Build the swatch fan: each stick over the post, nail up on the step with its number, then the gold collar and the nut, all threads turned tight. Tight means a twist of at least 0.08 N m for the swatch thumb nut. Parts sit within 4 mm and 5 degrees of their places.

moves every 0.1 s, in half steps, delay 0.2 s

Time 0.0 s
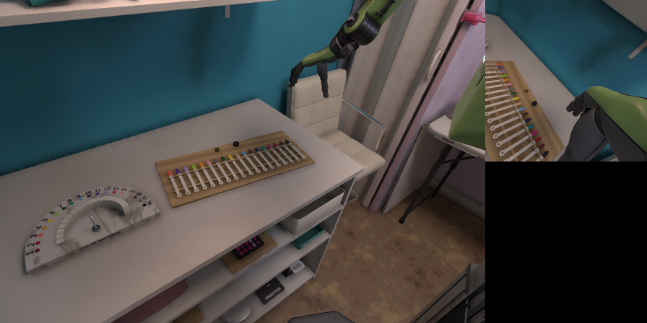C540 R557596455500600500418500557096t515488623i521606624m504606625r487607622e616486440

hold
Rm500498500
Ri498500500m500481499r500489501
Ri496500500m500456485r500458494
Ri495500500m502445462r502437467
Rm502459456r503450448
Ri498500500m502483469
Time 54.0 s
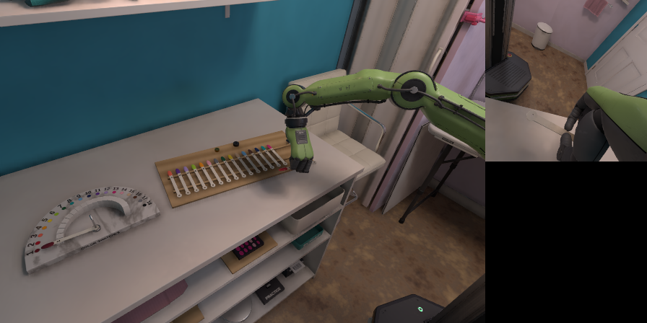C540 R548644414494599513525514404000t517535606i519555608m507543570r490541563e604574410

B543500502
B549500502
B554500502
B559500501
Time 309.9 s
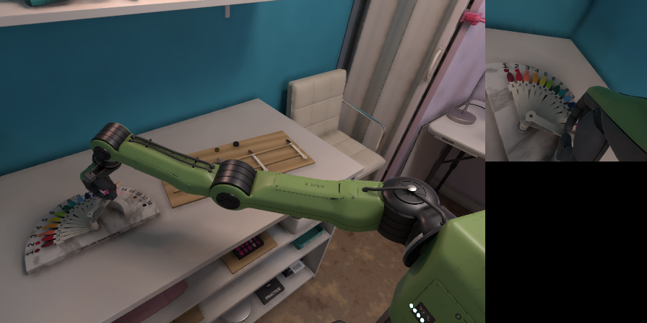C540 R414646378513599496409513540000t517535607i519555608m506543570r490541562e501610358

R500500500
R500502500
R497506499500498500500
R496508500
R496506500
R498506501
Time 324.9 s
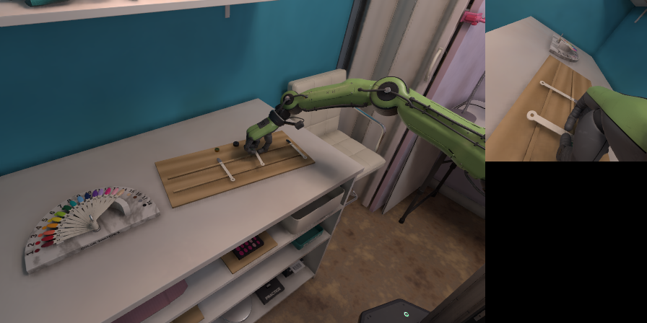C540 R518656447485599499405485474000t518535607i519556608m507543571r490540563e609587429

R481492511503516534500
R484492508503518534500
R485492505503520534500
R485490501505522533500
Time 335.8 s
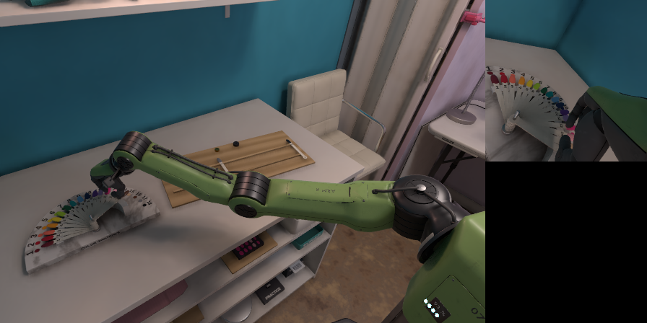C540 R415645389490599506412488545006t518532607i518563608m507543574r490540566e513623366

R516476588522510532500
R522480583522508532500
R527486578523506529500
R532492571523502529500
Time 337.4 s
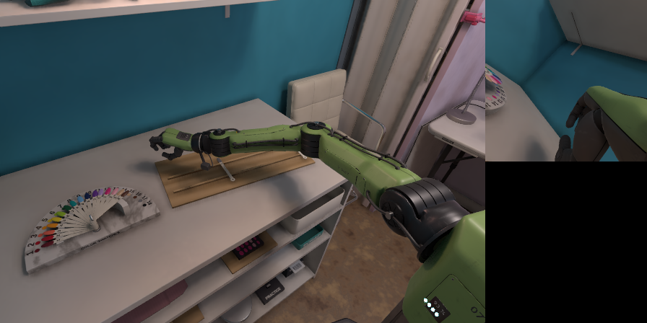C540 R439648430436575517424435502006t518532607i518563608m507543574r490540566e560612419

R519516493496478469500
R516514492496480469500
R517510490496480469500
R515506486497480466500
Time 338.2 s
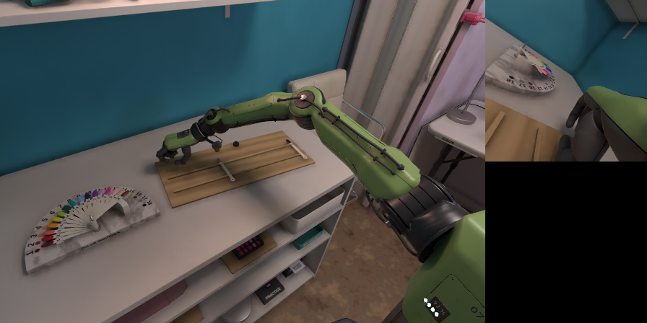C540 R449655425474597497406474477006t518532607i518563608m507543574r490540566e545588410

R516498472498486468500
R511496481499492480500
R505500493
hold
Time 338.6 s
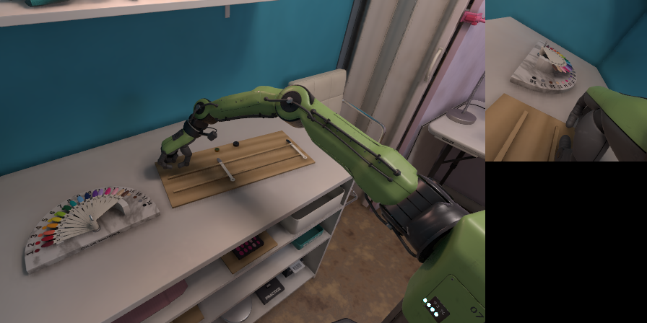C540 R453655420498600495406496467006t518532607i518563608m507543574r490540566e537585404

R501500502500500500500
B499500500
B492500500
B478500500
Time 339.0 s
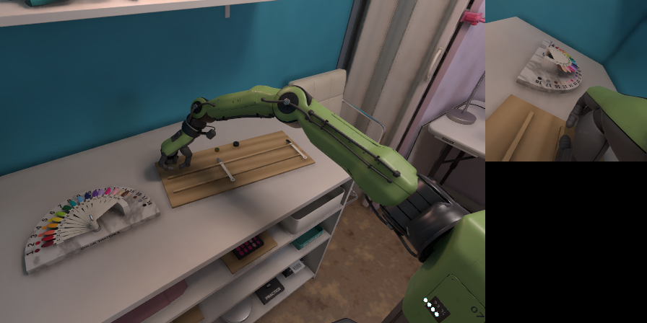C540 R453655420499600495406497466006t518532607i518563608m507543574r490540566e537585403

R504498500 B462500500
B450500501
B444500501
B442500501
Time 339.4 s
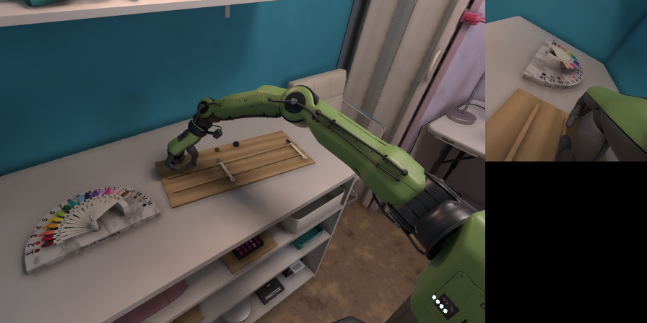C540 R464656423500600495406498466006t518532607i518563608m507543574r490540566e550585408

B446500501
B455500501
B468500501
B484500500
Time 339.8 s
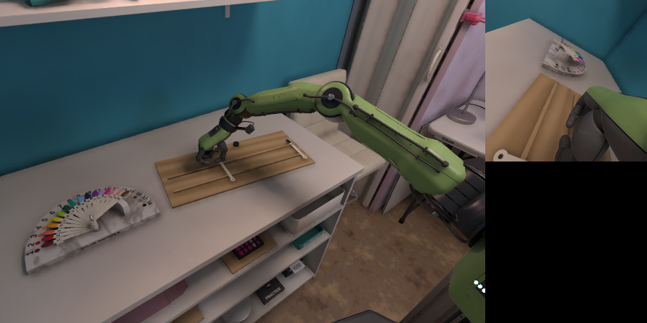C540 R486655430499600495406497466006t518532607i518563608m507543574r490540566e572585414

hold
hold
hold
hold
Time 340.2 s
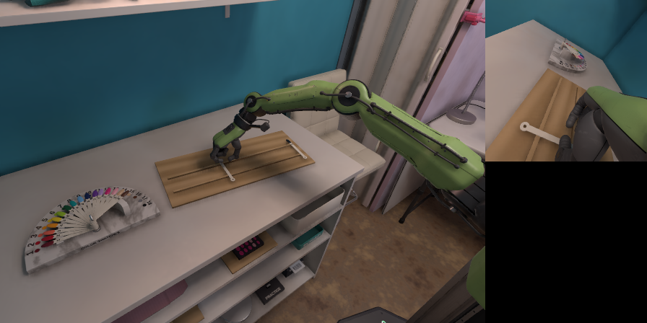C540 R492655431499600495406497466006t518532607i518563608m507543574r490540566e576585416

hold
hold
hold
R502520499503500501500
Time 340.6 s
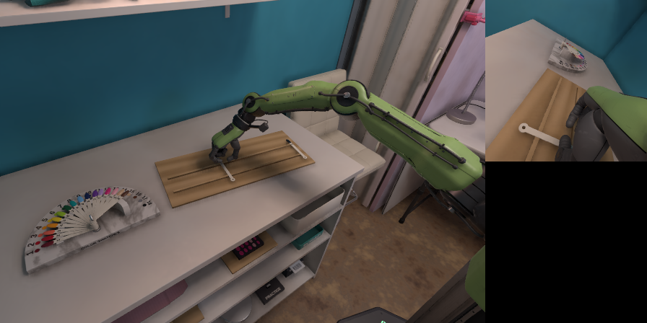C540 R492655431499600495406497466006t518532607i518563608m507543574r490540566e576585416

R504538498505502502500
R504538498505504502500
R499526498
R499516498503504501500
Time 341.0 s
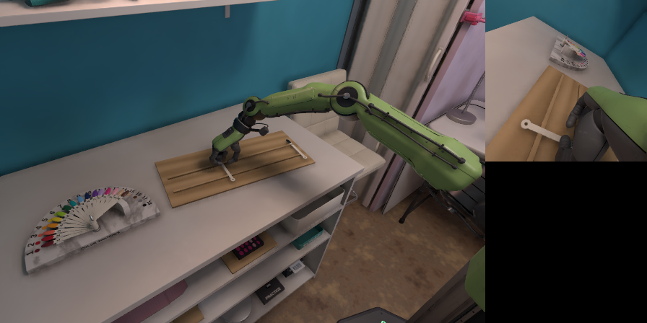C540 R492660431498600497406498467006t518532607i518563608m507543574r490540566e576586416

R502512499
hold
hold
R498500501
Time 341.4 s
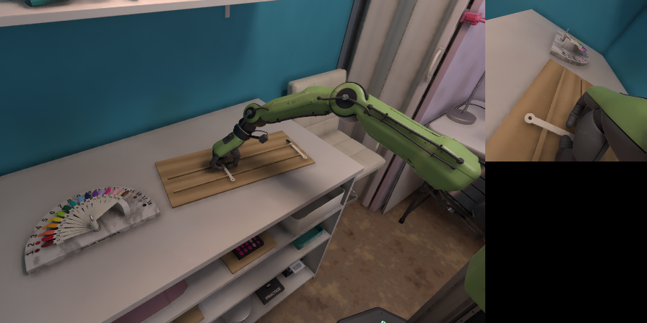C540 R492664431498600499405498469006t518532607i518563608m507543574r490540566e576587417

hold
Rt500504500i501495500
Rt500505500i501494500
hold
Ri501494500
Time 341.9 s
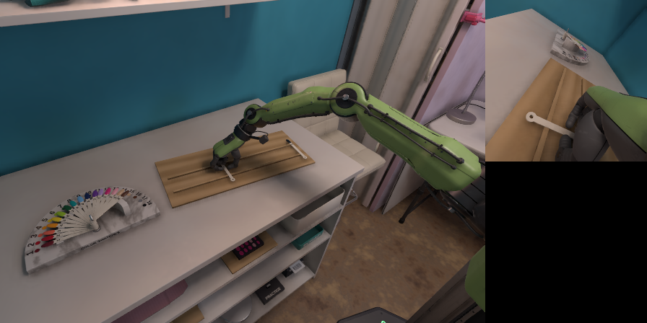C540 R492664431498600499405497469001t518535607i518559608m507543574r490540566e576587417

Rt500497499i500498499
Rt500498499m500500499r500500499
Rt500501499i500498499m500500498r500500498
Ri500498499m500500497r500500497
hold
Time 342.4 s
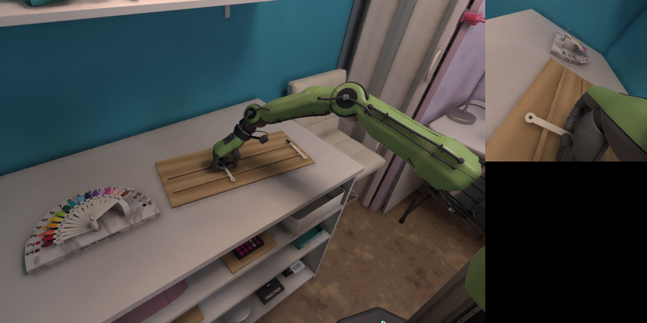C540 R492664431498600499405497469001t518534606i519556608m507543574r490540565e576587416

hold
hold
R500496500m500500499
R500492500498498501500
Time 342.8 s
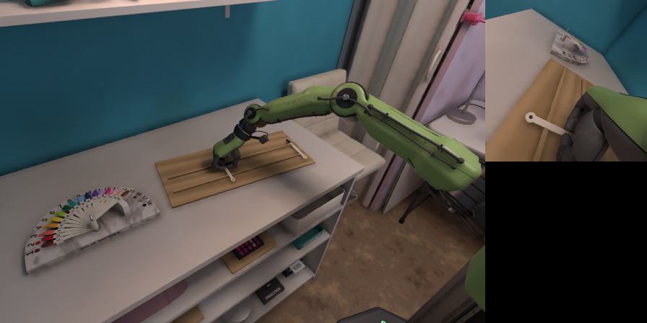C540 R492664431498600499405497469000t517535606i519555608m507543571r490540563e576587417

R499484498498496501500
R500478500497496499500
R500472500497494499500
R499472498497494499500
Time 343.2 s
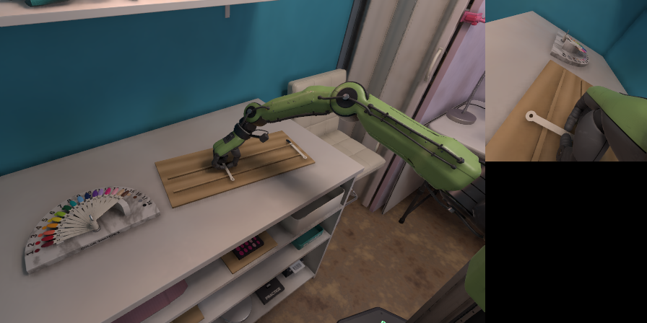C540 R492662431498600498406497467000t517535607i519555607m507543570r490540563e576586416

R499480498
R500492500499498498500
hold
hold
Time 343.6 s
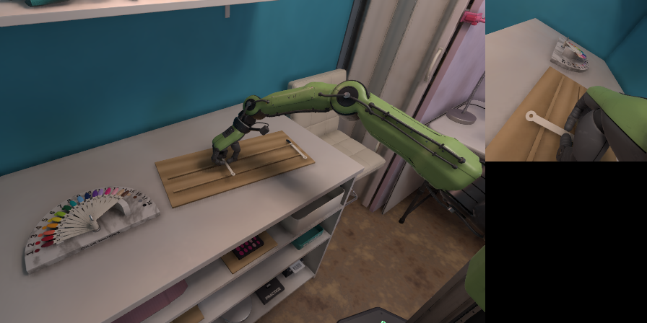C540 R492657431498600496407497464000t517535607i519555607m507543570r490540563e576586416

R494498512498508514500
R487496524498516528500
R485494529498520532500
R484494528498520532500
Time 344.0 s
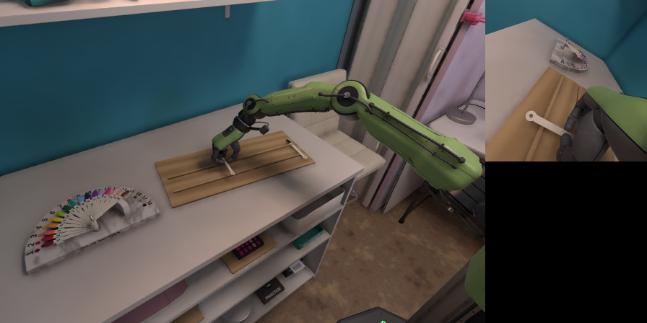C540 R491657433492600495406491468000t517535607i519555607m507543570r490540563e580586419

R484494523498520532500
R485494520498522532500
R485494519498522532500
R485494516500522531500
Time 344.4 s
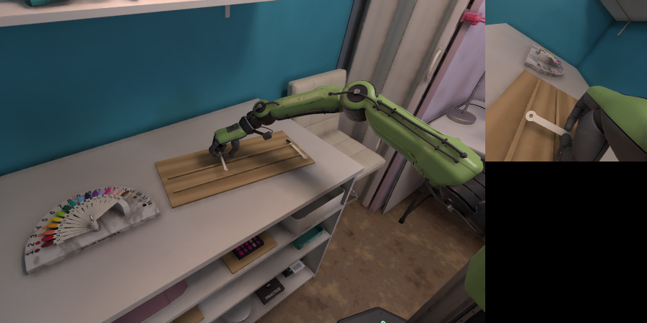C540 R487655438469595496407468482000t517535607i519555607m507543570r490540563e589592426

R484492512501524530500
R483488510501526530500
R483486506502528528500
R482484504501530526500
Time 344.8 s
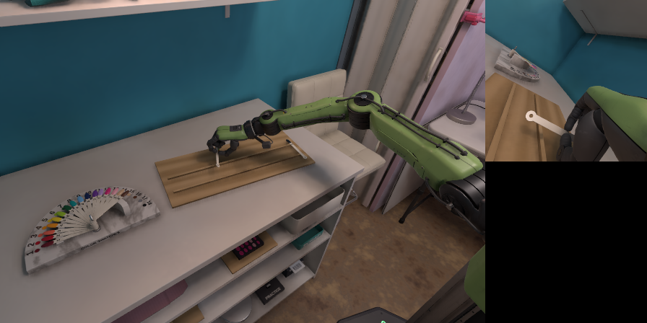C540 R482653442448585503415448498000t517535607i519555607m507543570r490540563e596604430

R480482501502530523500
R479480497501532520500
R478478495498536514500
R476474492498538510500
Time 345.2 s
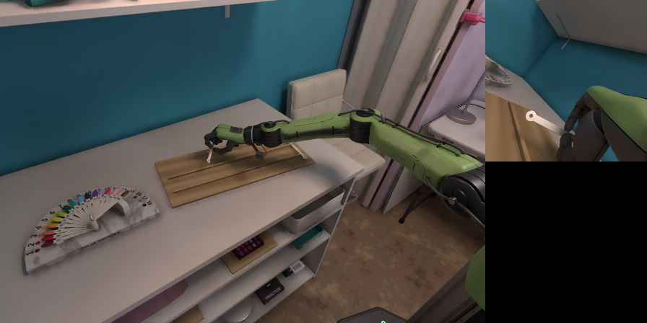C540 R478649443436575517427434515000t517535607i519555607m507543570r490540563e599619430

R475470485495538504500
R474468479492536497500
R477466476487534491500
R484466472484530485500
